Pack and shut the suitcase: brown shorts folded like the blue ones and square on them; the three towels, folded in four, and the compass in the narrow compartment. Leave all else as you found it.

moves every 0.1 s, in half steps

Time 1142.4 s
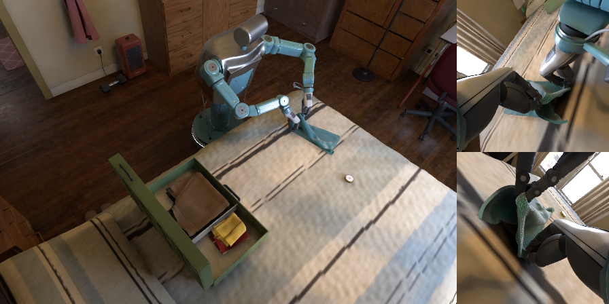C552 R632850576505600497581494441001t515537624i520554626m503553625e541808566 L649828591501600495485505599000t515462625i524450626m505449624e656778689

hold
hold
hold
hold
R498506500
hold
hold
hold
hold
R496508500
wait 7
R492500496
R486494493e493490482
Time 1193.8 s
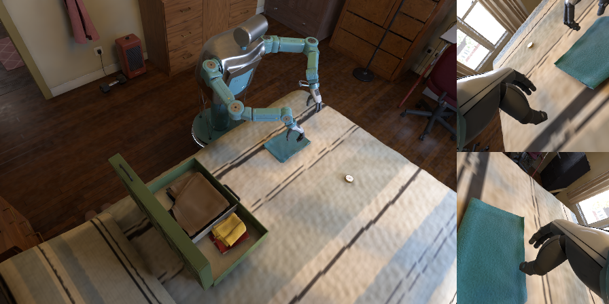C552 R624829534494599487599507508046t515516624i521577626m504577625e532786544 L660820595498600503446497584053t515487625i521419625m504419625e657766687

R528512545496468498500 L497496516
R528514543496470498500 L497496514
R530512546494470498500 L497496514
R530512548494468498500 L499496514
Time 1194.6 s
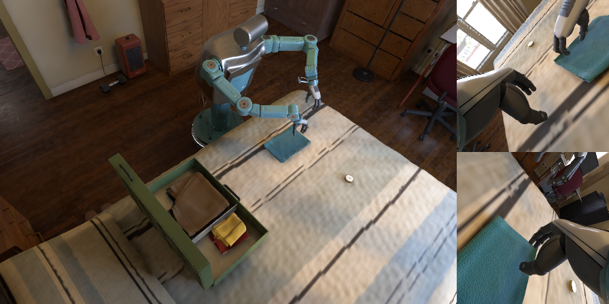C552 R637835553505598479585506552046t515516624i521577626m504577625e544788555 L659818601498600503446497584053t515487625i521419625m504419625e657765693

R528522543496470500500e536480532 L499496518
R530530540496474500500e540482540 L499496522
R527538529498480498500e538492546 L501498522
R521536519500488498500e534496548 L501500520
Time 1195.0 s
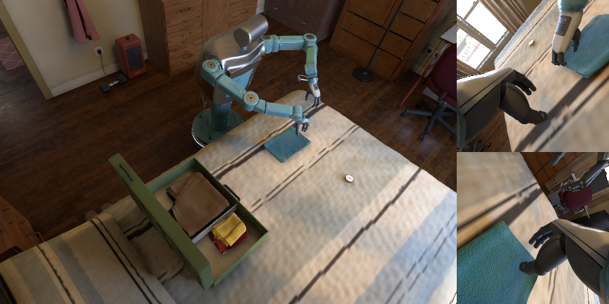C552 R642841560509597479576507565046t515516624i521577626m504577625e552785563 L659817605498600503446497584053t515487625i521419625m504419625e656765697

R509524510500494500500 L499500512
R504510504 L500502504
hold
hold
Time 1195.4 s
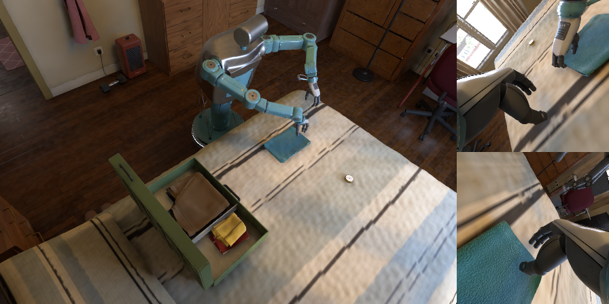C552 R643844561510597479574507567046t515516624i521577626m504577625e554784568 L659817607498600503446497584053t515487625i521419625m504419625e656765699

R502510500
R502520500 L500500500
R504524502
R504522500
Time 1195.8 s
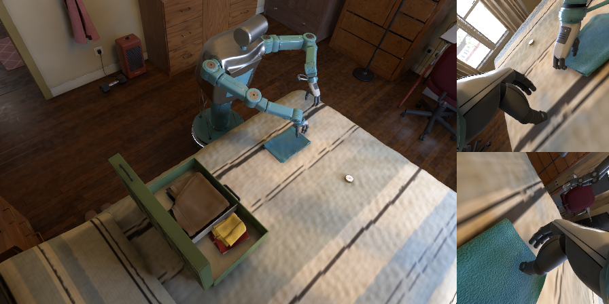C552 R644847561510597479574507567046t515516624i521577626m504577625e556785571 L659818607498600503446497584053t515487625i521419625m504419625e656765699

R502514500
R500506500
hold
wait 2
R500502500
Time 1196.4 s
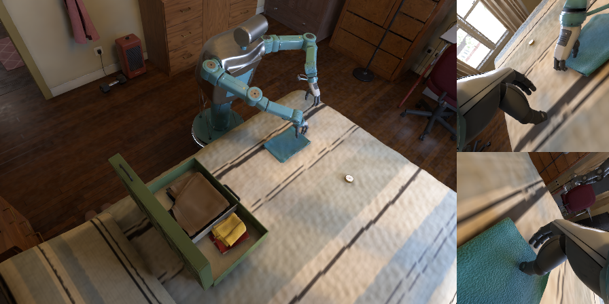C552 R644849561510597479574507567046t515516624i521577626m504577625e558785574 L659817607498600503446497584053t515487625i521419625m504419625e656765699

R500504498
hold
R502504500
hold
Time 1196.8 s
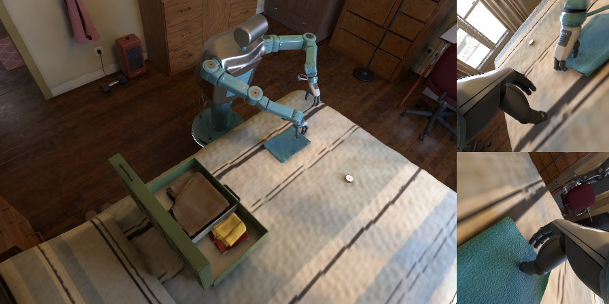C552 R644849561510597479574507567046t515516624i521577625m504577625e559784576 L659817607498600503446497584053t515487625i521419625m504419625e656765699

R500504498i500501500
Rt501500500
hold
Ri500502500
hold
Rt500503500i500498500m500498500
Rt500505500i500496500m500496500
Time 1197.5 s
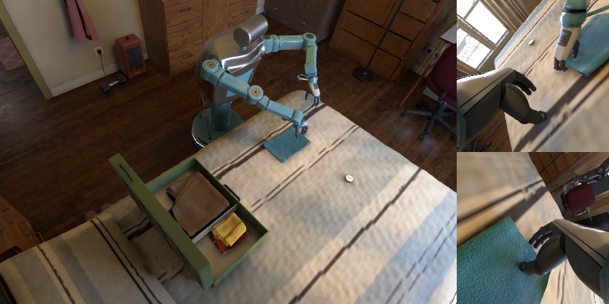C552 R644850561510597479574507567045t515516624i521577625m504577625e559784577 L659817607498600503446497584053t515487625i521419625m504419625e656765699

Rm500496500
Rt500505500i500495500m500496500
Rt500504500i500495500m500496500
Rt500504500i500495500m500496500
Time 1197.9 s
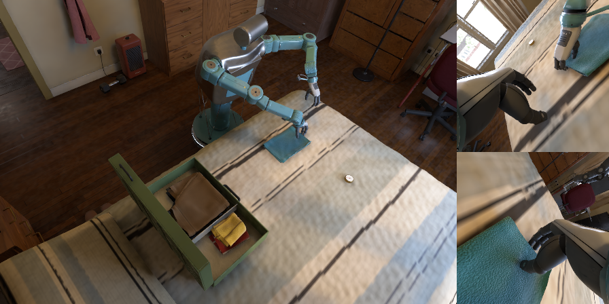C552 R644850561510597479574507567037t515520624i521572625m504571625e559784577 L659817607498600503446497584053t515487625i521419625m504419625e656765699

Rt500505500i500495500m500496500
R500504500500500500500i500495500m500496500
Rt500505500i500495500m500496500
Rt500506500i500495500m500496500
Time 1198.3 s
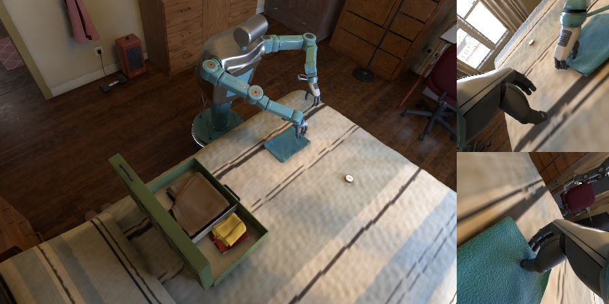C552 R644850561510597479574507567030t515522625i521567625m504567625e559784577 L659817607498600503446497584053t515487625i521419625m504419625e656765699

R500506500t500506500i500495500m500496500
Rt500507499i500495500m500496500
Rt500503499i500494500m500496500
Ri500494500m500496500
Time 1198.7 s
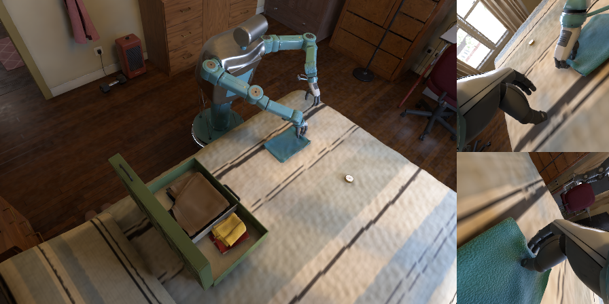C552 R644850561511597479574507567023t515524625i521561626m504562625e559784577 L659817607498600503446497584053t515487625i521419625m504419625e656765699

Ri500494499m500495500
Ri500493499m500495500
R498504500i500494500m500495500
Ri500495500m500495500
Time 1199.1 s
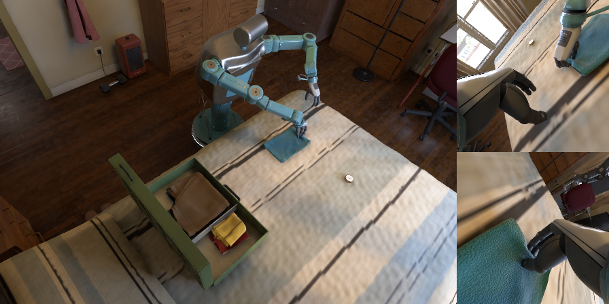C552 R644850561510597479574507567018t514523624i521556626m504557625e559784577 L659817607498600503446497584053t515487625i521419625m504419625e656765699

R500506500i500494500m500495500
Ri500493499m500495500
R498506500i500493499m500495500
Rm500494500
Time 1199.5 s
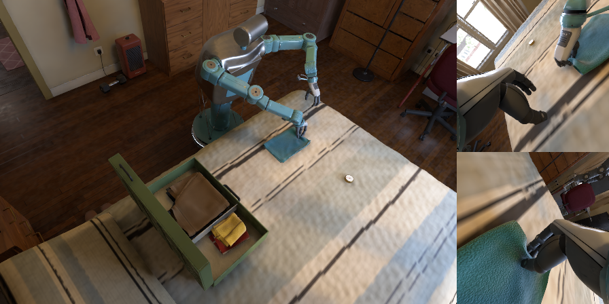C552 R644850561510597479574507567013t514523625i521550625m504551626e559784577 L659817607498600503446497584053t515487625i521419625m504419625e656765699

Rt501508499m500499499
Rt502516497i499493497m500497498
Rt503523495i498489495m500495497
Rt503524494i498488495m500494497
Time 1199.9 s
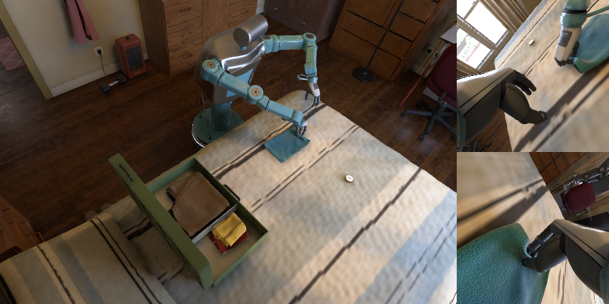C552 R644850561510597478574507567005t513526624i520545624m504547624e559784577 L659817607498600503446497584053t515487625i521419625m504419625e656765699

hold
Rm501496498
Rt503521494m501495498
Rt503521494
hold
Rt503522494
Rm500495497
Rm500494497
hold
hold
hold
Rt503522494
hold
hold
Rm501494497
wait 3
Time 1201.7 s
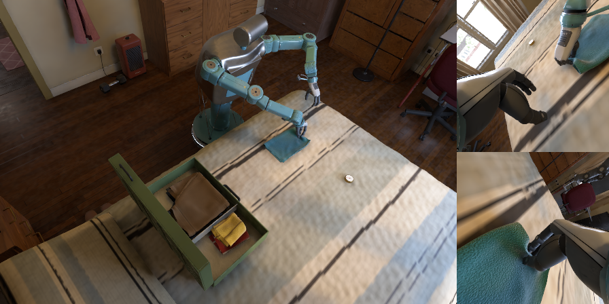C552 R644850561510597478574507567003t514529624i522546624m504547625e559784577 L659817607498600503446497584053t515487625i521419625m504419625e656765699

R500488498504500498500e482510465
R498476498506500498500e471510444
R494472496508500496500e473502449
R494468498508500496500e480494463
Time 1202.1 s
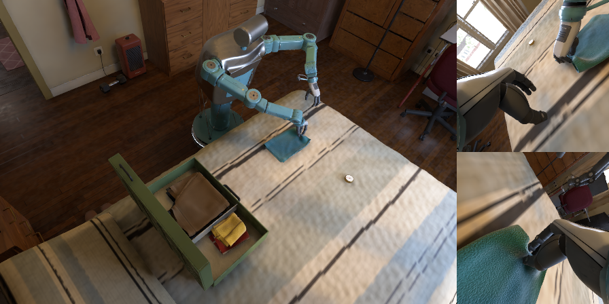C552 R644847561511598481574505567002t514530624i522547625m504546625e555785569 L659818607498600503446497584053t515487625i521419625m504419625e656765699

R494466498508500496500e484488467
R494470498506500498500e487486473
R496482498504500498500e493492482
Re498498494
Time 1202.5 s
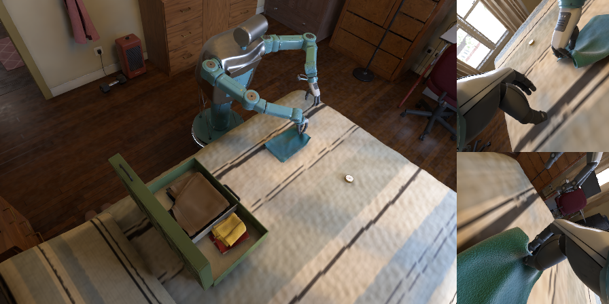C552 R643840560513598485574500567002t514530624i522547625m504546625e552783563 L659817607498600503446497584053t515487625i521419625m504419625e656765699

R500500500
hold
hold
hold
R496492496502500498500
